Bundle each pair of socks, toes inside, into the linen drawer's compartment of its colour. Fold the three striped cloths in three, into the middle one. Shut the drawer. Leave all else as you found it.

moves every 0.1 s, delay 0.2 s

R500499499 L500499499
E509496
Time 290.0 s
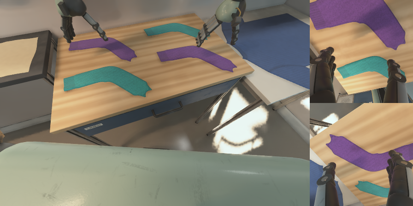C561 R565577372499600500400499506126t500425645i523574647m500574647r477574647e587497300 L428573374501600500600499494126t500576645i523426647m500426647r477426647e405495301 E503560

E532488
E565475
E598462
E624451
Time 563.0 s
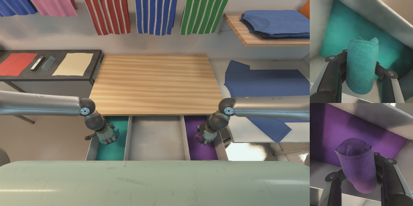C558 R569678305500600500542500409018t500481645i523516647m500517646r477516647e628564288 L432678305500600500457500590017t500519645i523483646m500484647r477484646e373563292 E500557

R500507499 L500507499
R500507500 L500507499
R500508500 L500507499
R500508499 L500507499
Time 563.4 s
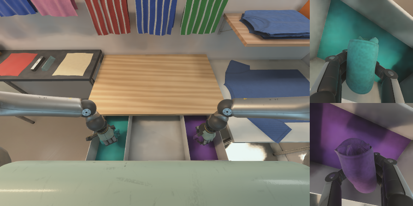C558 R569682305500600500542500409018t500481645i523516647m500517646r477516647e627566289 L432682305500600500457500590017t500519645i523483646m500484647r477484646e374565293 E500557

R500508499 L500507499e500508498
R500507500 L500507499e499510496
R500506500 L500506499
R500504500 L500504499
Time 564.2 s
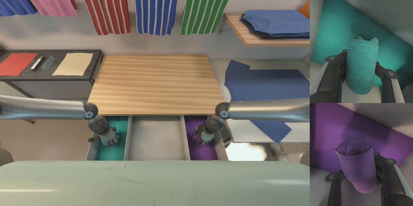C558 R569687306500600500542500409018t500481645i523516647m500517646r477516647e626568289 L432687305500600500457500590017t500519645i523483646m500484647r477484646e374569292 E500557

Rt500493501i500507501m500508501r500508501 Lt500507501i500492501m500493501r500492501
Rt500478501i500523501m500522501r500523501 Lt500522502i500477502m500477502r500477502
Rt500469500i500527501m500526501r500528501 Lt500531500i500474501m500473501r500470501
Rt500471498i500525499m500525499r500525499 Lt500528499i500475499m500475499r500474500
Rt500482498i500517498m500517498r500517498 Lt500518498i500484498m500483498r500483498
Rt500491499m500510499r500509499
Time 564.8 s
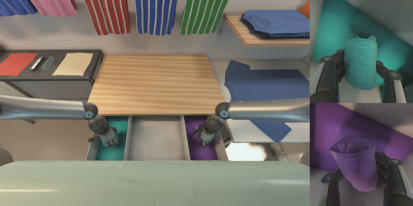C558 R569687306500600500542500409059t500461646i523538648m500538648r477538648e626568289 L432687305500600500457500590059t500539647i523462648m500463649r477461648e374569292 E500557

hold
Li500498500r500499500
hold
hold
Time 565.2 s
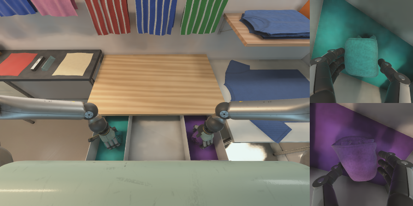C558 R569687306500600500542500409085t500448645i523550646m500551647r477550647e626568289 L432686305500600500457500590084t500552645i523450647m500450647r477450647e374569292 E500557

hold
R500499499 L500499499
hold
L500498500
R500499499
L500499499
R500498499
L500499499
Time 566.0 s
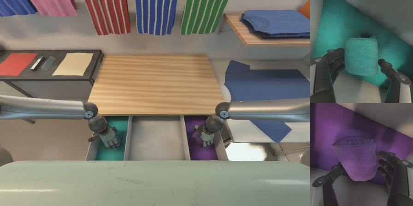C558 R569687305500600500542500409085t500448645i523550646m500551647r477550647e626568289 L432686305500600500457500590084t500552645i523450647m500450647r477450647e374569292 E500557

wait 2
L500499499
hold
R500499500
L500499499
R500498499
L500498500
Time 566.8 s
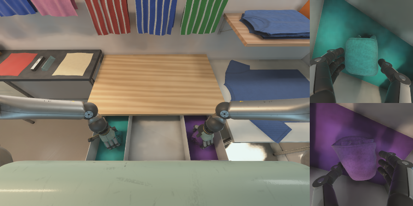C558 R569686306500600500542500409085t500448645i523550646m500551647r477550647e626568289 L432686305500600500457500590084t500552645i523450647m500450647r477450647e374569292 E500557

hold
L500499499
hold
L500499499
R499499499
hold
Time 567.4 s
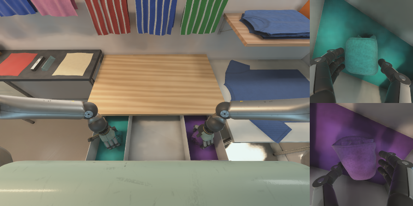C558 R569686305500600500542500409085t500448645i523550646m500551647r477550647e626568289 L432686305500600500457500590084t500552645i523450647m500450647r477450647e374569292 E500557

R500498500 L500499499
hold
hold
hold
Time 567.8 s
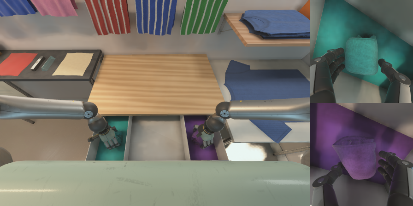C558 R569686306500600500542500409085t500448645i523550646m500551647r477550647e626568289 L432685305500600500457500590085t500552645i523449647m500450647r477450647e374569292 E500557

hold
Rt500499500i500501500r500501500 Lt500501500i500499500m500499500r500499500
L500499499
R500499500t500498500i500502500m500502500r500503500 L500497499t500503500i500497500m500497500r500497500
R500498500t500497500i500503500m500503500 L500496500
R500496500r500503500 L500494500t500503500m500497500r500497500
R500494500t500495500i500504500m500504500r500504500 L500492499t500504500i500497500m500496500r500497500
R500492501t500497500i500502500m500502500r500502500 L500491499t500503500m500498500
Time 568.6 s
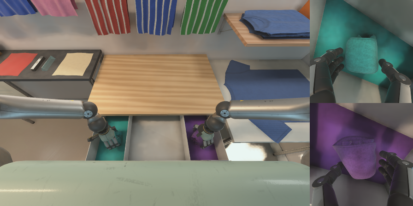C558 R569685306500600500542500409089t500446645i523553646m500552647r477552647e626568289 L432684305500600500457500590089t500554645i523447647m500447647r477447647e374568292 E500557

R500491501t500495500i500505500m500505500r500505500 L500489500t500505500i500495500m500496500r500496500
R500490500t500498500i500502500m500502500r500502500 L500487500
R500488499t500495500i500505500m500505500r500505500e501492501 L500485499
R499485498e502490501 L500482499
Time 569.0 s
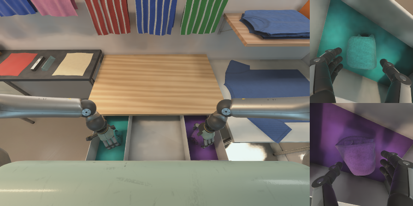C558 R569681306500600500542500409097t500442645i523557647m500557647r477557647e627566289 L432679305500600500457500590097t500558645i523443647m500443647r477443647e373566291 E500557

R499481498 L500479499
R500478498 L500477499
R500474498 L501476500
R499474498 L501477500500501500500
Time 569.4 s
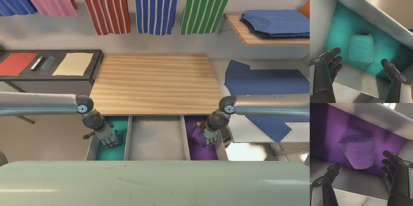C558 R569673306500600500542500409103t500439645i523560647m500560647r477560647e629561288 L432670305500600500457500590099t500560645i523442647m500443647r477443647e371561289 E500557

R498474499 L501478500
R498476500500501500500 L501479500500502500500
R498477501500502500500 L501479502500502500500e500486502
R497478502500502500500 L502480503500502500500
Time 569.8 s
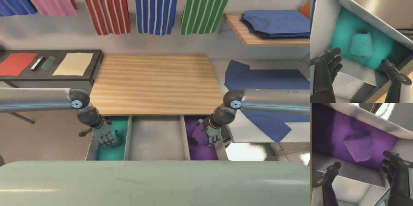C558 R569662306500600500542500409104t500438645i523560647m500560647r477560647e631556286 L433661305500600500459500591100t500560645i523442647m500443647r477443647e369557288 E500557

R496478503500503500500 L503480505500503500500
R495478505500503500500 L502480506
R494478506500503500500 L502480507500502500500
R494480507e495488508 L502482507500503500500
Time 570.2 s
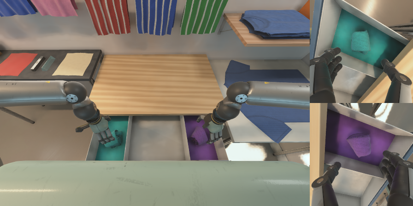C558 R567653307500600500538500407104t500438645i523560647m500560647r477560647e631552286 L433652307500600500462500592100t500560645i523442647m500443647r477443647e369552289 E500557

R494481507500502500500 L502483507
R496485505 L502486506500502500500
R497491503500501500500 L502492503
R498495502500501500500 L501495501
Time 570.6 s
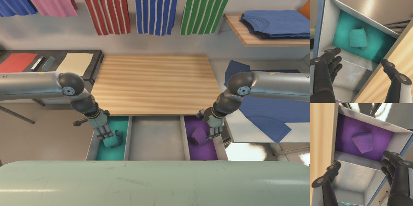C558 R565645310500600500535500406104t500438645i523560647m500560647r477560647e629548288 L434646310500600500465500594100t500560645i523442647m500443647r477443647e370548290 E500557

hold
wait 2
Lt500501500i500498500m500499500r500497500
Lt500505501i500487498m500495500r500487498
Lt500508502i500473493m500489501r500472493
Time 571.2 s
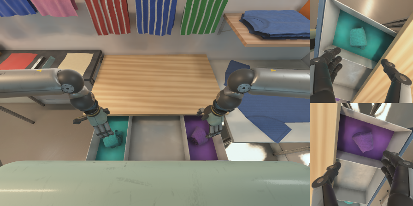C558 R564644311500600500534500406104t500438645i523560647m500560647r477560647e629548289 L435644311500600500466500594100t500560645i523442647m500442647r477442647e370548290 E500557

Lt500512501i500464487m500486500r500464487
Lt500512499i500472487m500489499r500472487
Li500484490r500484490
Li500491493r500491493
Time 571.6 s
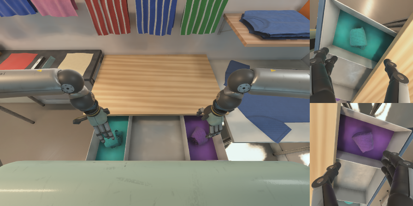C558 R564644311500600500534500406104t500438645i523560647m500560647r477560647e629548289 L435644311500600500466500594122t500569646i523411639m500430647r477411639e370548290 E500557

Li500494495m500499500
Lr500496497
Rt500499500i500503500m500501500r500503499
Rt500495500i500513498m500505500r500511498
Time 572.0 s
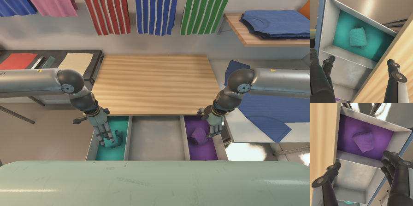C558 R564644311500600500534500406104t500438645i523560647m500560647r477560647e629548289 L435644311500600500466500594126t500576645i523398629m500426646r477398629e370548290 E500557

Rt500491500i500529492m500509500r500526493
Rt500489500i500530489m500512500r500535487
Rt500494501i500528486
Rt500494500i500517489m500505500r500515490
Ri500510492r500506494
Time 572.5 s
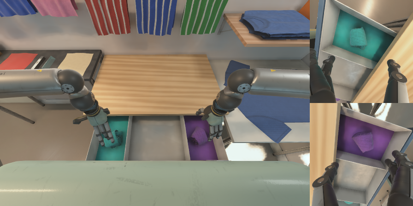C558 R564644311500600500534500406125t500429645i523589639m500571647r477591638e629548289 L435644311500600500466500594126t500576645i523398629m500426647r477397629e370548290 E500557

hold
Rr500504496
R500499499i500504496 L500499500
R500499500500501500500i500504496
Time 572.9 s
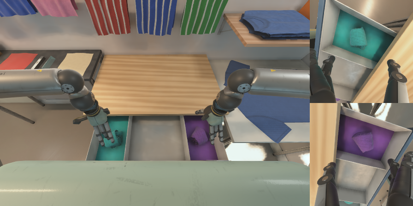C558 R564644311500600500534500406126t500424645i523600632m500574647r477596634e629548289 L435644311500600500466500594126t500576645i523398629m500426647r477397629e370548290 E500557

R500498500501502501500t500501500i500502498m500499500r500506495 L500498502502499499500t500499500m500501500
R500497501502504502500i500502498 L500497503503498498500
R500497502502505502500t500502501i500504497m500497501 L500495504504497498500t500498501m500502501
R500497503502507503500t500505502i500503497m500491503r500502498 L500494506505496498500t500493502i500502502m500509503r500503502
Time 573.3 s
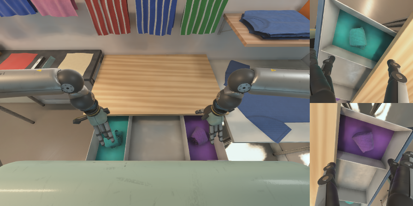C558 R564644311499600501533501406126t500424645i523599632m500574647r477597634e629548288 L435644312501600501465499594126t500576645i523398629m500426647r477397629e370548289 E500557

R500496504503509504500t500502499i500504496m500498499r500501498 L500493509506495497500t500497500i500499500m500503500r500501500
R499495505504510505500t500506502i500501499m500491503r500500499 L501493510507494496500t500493503i500502502m500511503r500501501
R499494505505511505500t500498499i500502498m500504498r500502499 L501492511508493495500t500501499i500500499m500496498r500498498
R498494506505513506500t500500499i500501499m500502499 L501490512509493494500t500499499m500499498
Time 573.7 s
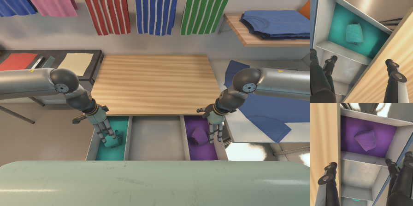C558 R564643314494600505521506402122t500429646i523601630m500568648r477601630e633548283 L435642316505599510458493591121t500571646i523397629m500432648r477399630e366547284 E500557

R498493508505514507500t500507502i500498502m500489502r500499501 L501489514510492494500t500494501i500499499m500509501r500501501
R498493509506515507500t500498499i500501500m500502499r500500501 L501490514511491494500t500501499i500496497m500498499r500499500
R498493509506515507500t500500498m500501498 L502490514511491494500t500499499m500500499
R497493509506515507500t500500499m500501499 L503490514510492494500t500498498m500499498
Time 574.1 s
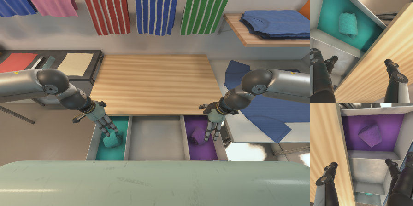C558 R563640317487598515500515401115t500431647i523602630m500564649r477602630e637549276 L435637322511596524447485584113t500568646i523402633m500437648r477398629e362548277 E500557

R496493510506515507500t500511502i500498502m500483503r500496504 L503490515511492493500
R496493510506515507500t500501499i500501499m500500499r500501500 L503491514511491493500t500496500m500504500
R497492510506514507500t500503499m500501498 L503492513511491494500t500495500m500505500
R497492510506515507500t500504500i500501499m500497500r500500499 L503492514511491494500
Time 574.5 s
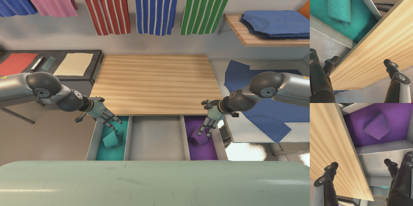C558 R562637322482595527476522406107t500434647i523601631m500559649r477601630e639550271 L436633329516590541435478573112t500566645i523398629m500437647r477397629e359550270 E500557

R496493510506515507500t500515502i500498502m500478502r500497503 L503491514510492493500m500504500
R495493511506515507500t500500499i500502498m500501499r500502498 L503491514508492491500t500498500m500503500
R495492511506515507500t500500499m500505498 L503492514506492489500t500498500m500504500
R495492511506515507500t500501499i500502498m500502499r500502498e499498502 L504492514504492488500t500497500
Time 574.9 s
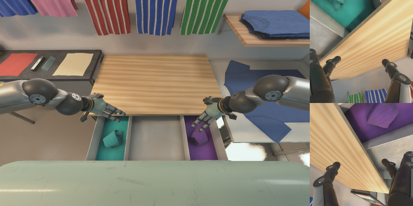C558 R560634327479590539452526416091t500441647i523600632m500550650r477599633e640551268 L438630336518581556424475560103t500562645i523397629m500441647r477397629e357552266 E500557

R495492512506515507500t500498499i500503498m500503499r500502499 L505492514504492488500t500496500m500503500
R495492512506515506500t500502499m500500499 L505492513505492488500t500496500
R495493512506514508500t500509500i500501499m500491500r500497502 L505493513505492488500m500503500
R495493512506512511500t500502499i500502498m500502499r500499500 L506493513504492488500t500497500
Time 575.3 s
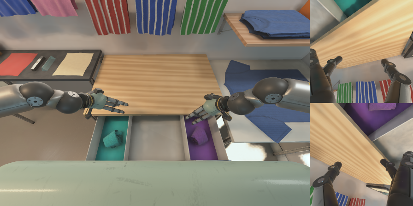C558 R558630333481584551432526432099t500440646i523601631m500556648r477603629e639550270 L440626343524573564414486548096t500558645i523397629m500445647r477397629e356553262 E500557

R496493512505510512500t500502499i500501499m500500499 L507493513504493488500t500497500m500503500
R495492513505509513500t500502500i500499500m500497500r500504497 L508492513505492488500t500496500e502501504
R494492514505509514500t500499500i500501500m500500499r500505496 L507493512504492488500m500503500
R493492515505509515500t500501500m500498500 L507493513504492487500t500497500
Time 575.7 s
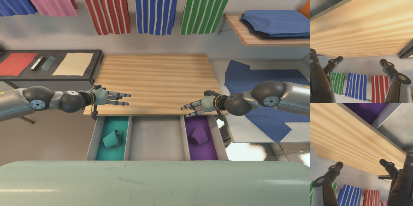C558 R556627339478576561417519447094t500444645i523602629m500555647r477598633e640552267 L443623349528564571407500537090t500555645i523397629m500448647r477397629e357554262 E500557

R493492515505509514500t500509500i500499502m500486500r500500499 L507494513504492488500t500497500m500504500
R493491516505509514500t500501500i500501500m500499500r500501499 L508494513505492488500t500497500
R494493512504507511500t500503500i500500501m500496500 L507495509504494491500i500501500m500506500
R497496505t500499500i500501499m500506500 L503497504t500489500i500504503m500519499r500503503
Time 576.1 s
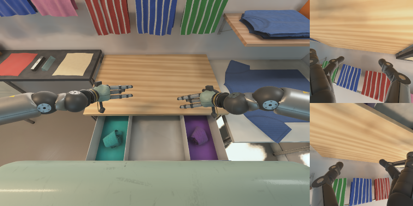C558 R553624347472566570408503460082t500447645i523602630m500547647r477600631e641554265 L446620356530554578405516526084t500552645i523397629m500451647r477397629e358556266 E500557

Rr500504497 L500498500501500499500t500499500i500499500m500499500r500500499
R500499499501500501500i500501499 Lt500500499m500495500r500500499
Rr500502498 Lt500503500
R500500499500500500500 L500500499500500500500
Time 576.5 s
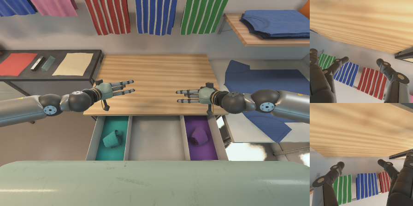C558 R551622349471562573406497465086t500447645i523603629m500551647r477602630e641555264 L447619357530550581405521523071t500547645i523399630m500459647r477399631e358557266 E500557

R498497503501502503500t500501500 L502499502501498497500t500499500m500499500r500500501
R494494510503506509500t500505500i500498501m500494500r500498501 L506496508503495492500m500501500
R492493515504509513500t500501500i500499500m500500499r500499500 L508494512504492489500t500498500m500502500r500500501
R492492517505509514500t500502500i500501500m500497500r500501500 L508494513504492488500t500494500i500502502m500509500r500502502
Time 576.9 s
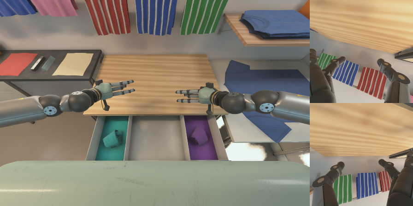C557 R551622351470560574406494467086t500448645i523603629m500551647r477603629e641556266 L448618359531548582405524521079t500549645i523398629m500453647r477397629e359558268 E500557

R491491517505509514500t500508500i500500501m500488500r500499501 L509494513504492488500t500499500i500499500m500501500r500500499
R491492517505509514500t500499500i500501500m500499500r500501500 L508494513504492488500m500501500r500499499
R491492516505509514500t500502500m500498500e491510518 L508494513504493488500t500493500i500502502m500511499r500501500
R491492516505510514500m500497500 L506494513505495487500t500501500i500501500m500501500r500498498
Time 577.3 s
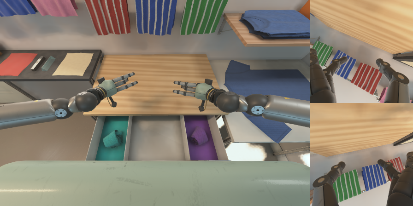C558 R547618358470549582405475479074t500452645i523603629m500544647r477602630e639560270 L451616365528538588409540512071t500546645i523397629m500457647r477399631e362563274 E500557

R491492516506509514500t500509499i500498502m500483498r500498502 L507495513506498486500t500498500i500499499m500501500
R491493516506508514500t500501500i500499500m500498500r500499500 L507495513506500486500t500499500r500497498e508509511
R492494516506506515500t500503500m500502500 L506494513506500486500t500499500m500501500r500496496
R492494516506503516500t500502500i500502498m500506500r500502498 L507494513506500486500t500496500i500498498m500507500r500497497
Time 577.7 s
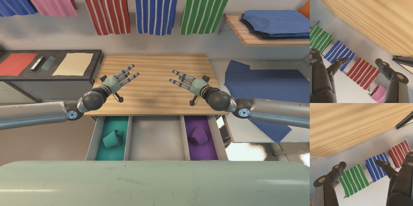C558 R543615366472536589410457489063t500455645i523602630m500536646r477602630e634566278 L454614371530526592418557510067t500545645i523400632m500460646r477401633e365568279 E500557

R492494515506500516500t500503500i500502498m500501500 L508495513505501486500t500499500i500498498m500501500
R492493515507499516500 L507495513505501486500m500501500
R492494515507499517500t500502500i500503497m500498500r500503497 L507495513506500486500t500493500i500499499m500509499r500501501
R492494515507499517500t500502500m500496500r500502498 L507495513506500486500t500499500i500497497m500500501r500499500
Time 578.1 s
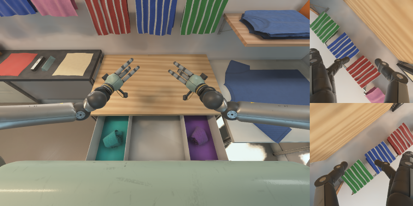C558 R539612374468522592423437488066t500457645i523599632m500540646r477600631e630572282 L457611377535512593432572516062t500543645i523400632m500463647r477398630e369573283 E500557

R492494516507499516500t500510499i500502498m500485498r500499500e486513514 L507495513506501486500t500496500i500497497m500499500
R492495516506500516500t500503500i500504496m500498500r500502498 L507496513505501486500m500497500
R491494516506500517500t500503500i500504496m500496500 L508495514505500486500t500497500m500500499e517514514
R491495516507499516500i500504496m500505501 L508495513506500486500i500497498m500507499e519515515
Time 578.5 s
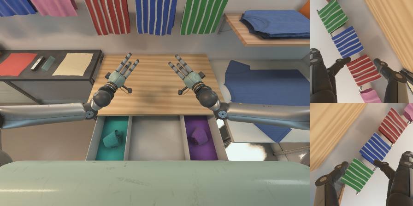C558 R536610381464504593441422480053t500462645i523598633m500532646r477598633e625578287 L460609384537497593449583523058t500540645i523401632m500464647r477398630e375579287 E500557

R492495516507499516500t500502500m500501500 L508496513506500486500t500499500i500497497m500501500
R491494516507500517500i500506494 L508496513505500486500t500497500m500503500
R491495515506500516500t500503500i500505496m500499500 L507495513505500486500t500491499i500501501m500510499r500501500
R491495514506499515500t500504499i500504496m500493499 L507496512505500487500t500499500i500499499m500500501r500498498
